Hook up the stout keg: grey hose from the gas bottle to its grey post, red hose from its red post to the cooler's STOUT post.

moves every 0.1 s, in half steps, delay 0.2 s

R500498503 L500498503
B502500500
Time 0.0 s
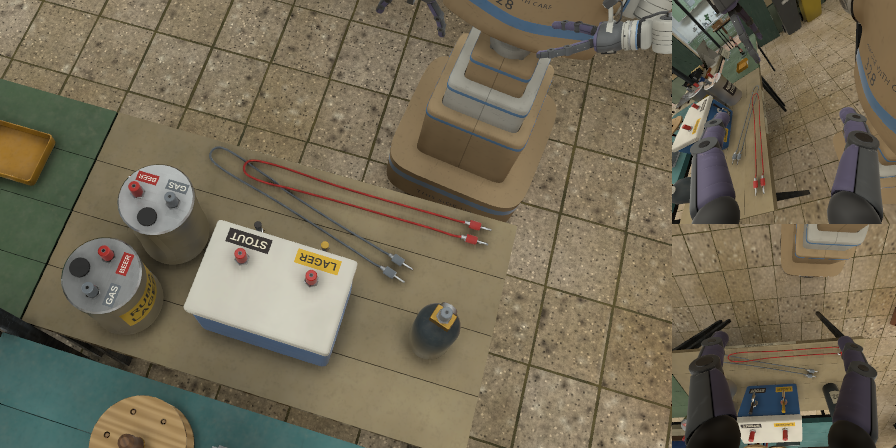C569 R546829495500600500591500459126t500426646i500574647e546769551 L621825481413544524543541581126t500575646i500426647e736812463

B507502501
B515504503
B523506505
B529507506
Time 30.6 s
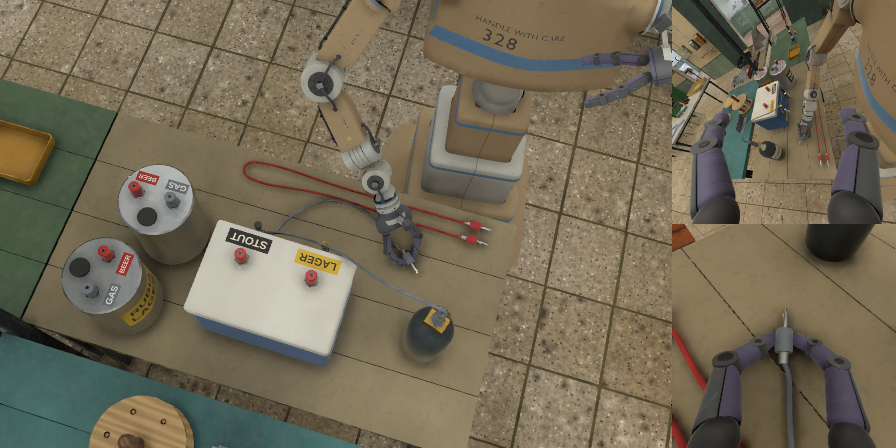C569 R551921387537569438414500449016t500483647i500516647e498835463 L615768419410543500522545586126t500575646i500426647e731757430

R481424506i500447455e451460507
R458410508t500536475e438444516
R438402512t500536476e432434525
R415398514e427422538
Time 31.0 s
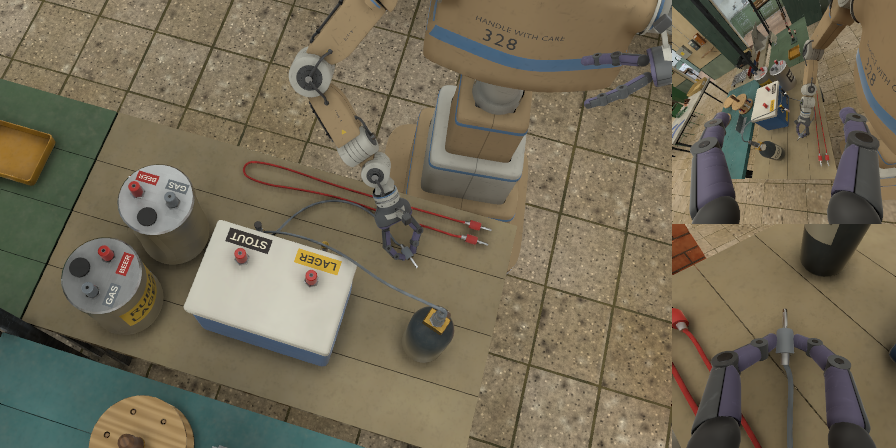C569 R549910387536570438414500449013t500486644i500516646e490829463 L615768419410543500522545587126t500575646i500426647e731757430

R404406519e433420544
R391406519
R389412518
R385418520
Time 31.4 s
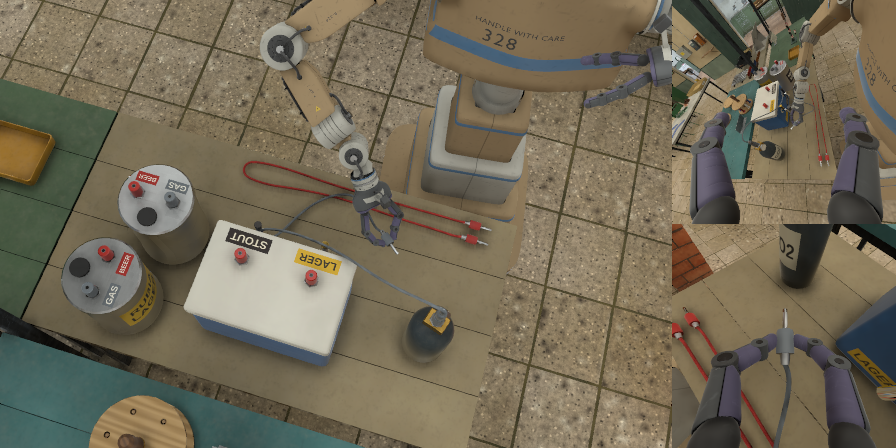C569 R533891390536570438414500449013t500486644i500516646e476814471 L615768419410543500522545587126t500575646i500426647e731757431

R381420519
R381424519498496505500
R381426519495492515500
R399438516489480532500
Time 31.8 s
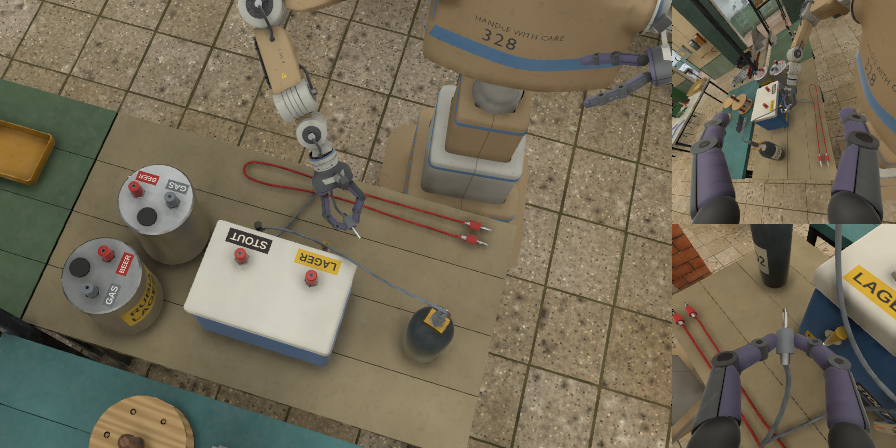C569 R510875394537569438414500449013t500486644i500516646e467799484 L615767419410543500522545586126t500575646i500426647e731757430

R419450513485472549500
R433458511484466558500
R442462510485464560500
R444464509487464559500
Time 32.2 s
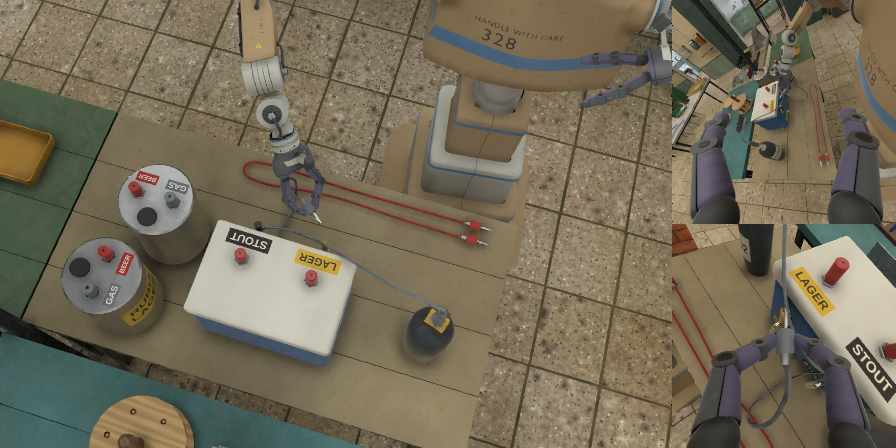C569 R488862397529572437423479440013t500486644i500516646e464789493 L615767420410543500522545586126t500575646i500426647e731757430

R442466510489464560500
R442466510494464561500
R442466510498462559500
R441466508498462561500
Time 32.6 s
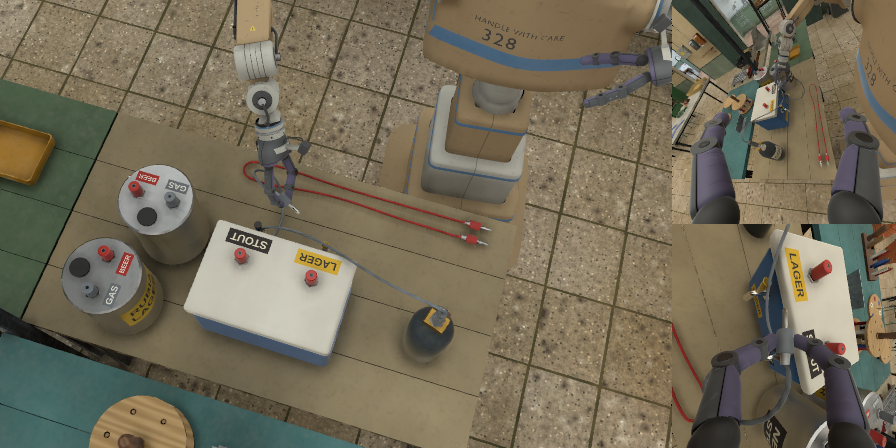C569 R476855399514575435457446428013t500486644i500516646e464786497 L615768419410543500522545587126t500575646i500426647e731757430

R441468508500462560500
R439468509502462559500
R439468509506462560500
R439468509508462559500
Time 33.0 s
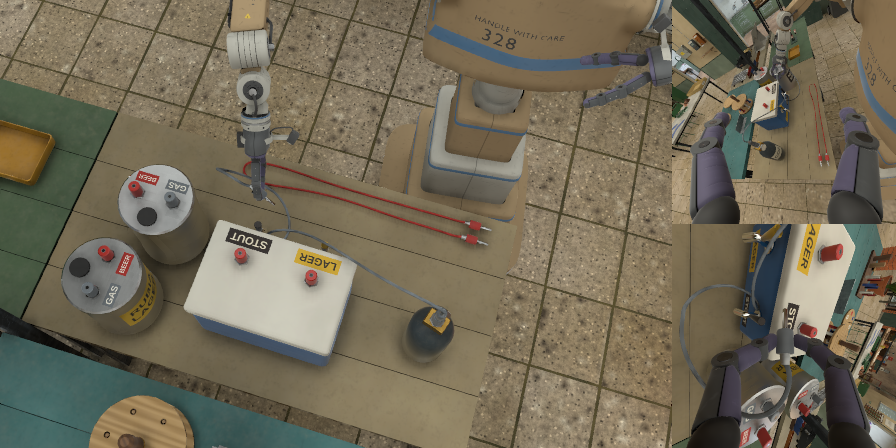C569 R463849401499577436502436423013t500486644i500516646e464784500 L615768419410543500522545586126t500575646i500426647e731757430

R440468506512462558500
R438470507515462559500
R440472506517462558500
R436472508518462557500t500535477i500447454
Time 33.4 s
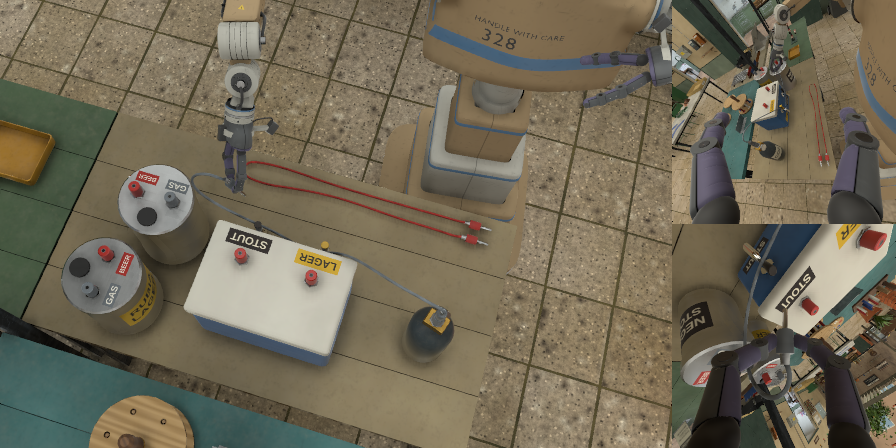C569 R449843402484577438547451427013t500486644i500516646e464783500 L615767420410543500522545586126t500575646i500426647e731757430

R432472508520464557500
R424472504516472545500
R417476503513480532500
R422484499507490517500
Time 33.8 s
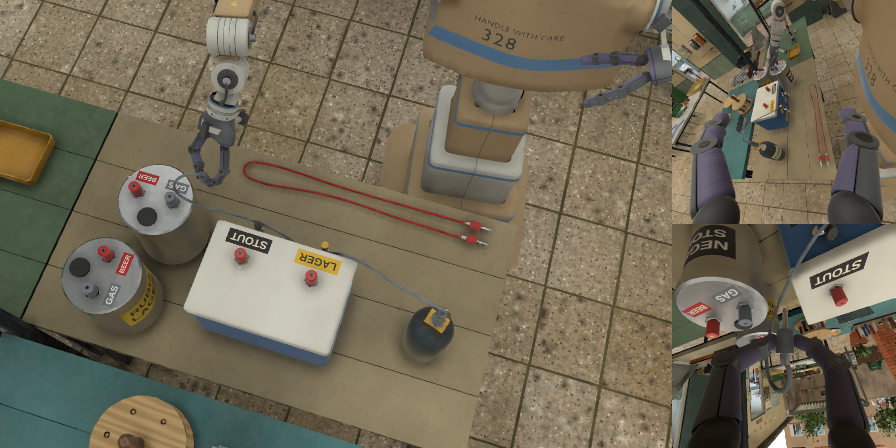C569 R435838403470576442578485440013t500486644i500516646e464783498 L615767420410543500522545586126t500575646i500426647e731757430

R433496494
R455510490
R474518489499500503500e500502474 Le499500498
R491512493
